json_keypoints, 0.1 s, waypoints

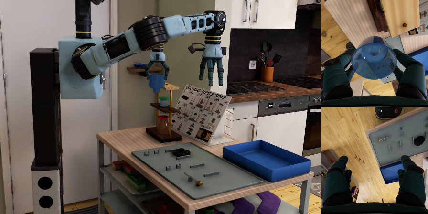R 524 -231 1282, 0 0 -100, 0 100 0, 112, tips 19 -66 131, 19 66 131, -19 66 131, -19 -66 131. L 418 370 1198, 0 -1 -100, 99 -14 0, 75, tips 19 45 131, 19 -47 131, -19 -47 131, -19 45 131. Base. Camera 98 -1595 1509, 17 96 -23, 99 -17 3
{"right": {"points": [524.4, -231.0, 1401.7, 524.2, -297.0, 1281.8, 524.2, -165.3, 1281.6], "thumb": [18.6, -65.9, 131.1], "index": [18.6, 65.8, 131.2], "middle": [-18.6, 65.8, 131.2], "ring": [-18.6, -65.7, 131.2]}, "left": {"points": [418.0, 370.8, 1318.2, 465.2, 363.1, 1198.2, 370.9, 376.8, 1198.1], "thumb": [18.7, 44.9, 130.8], "index": [18.6, -46.6, 131.1], "middle": [-18.6, -46.7, 131.0], "ring": [-18.6, 45.2, 131.2]}, "base": [0.0, 0.0, 0.000]}

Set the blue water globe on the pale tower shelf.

{"right": {"points": [524.3, -231.1, 1401.8, 524.2, -297.0, 1281.8, 524.2, -165.3, 1281.7], "thumb": [18.6, -65.8, 131.2], "index": [18.6, 65.7, 131.2], "middle": [-18.6, 65.7, 131.2]}, "left": {"points": [450.5, 442.2, 1352.9, 487.2, 426.7, 1232.7, 412.9, 457.5, 1233.0], "thumb": [18.8, 31.1, 130.0], "index": [19.6, -24.6, 130.1], "middle": [-17.6, -23.6, 130.0], "ring": [-17.6, 24.2, 130.2]}, "base": [-0.1, 0.1, -0.001]}
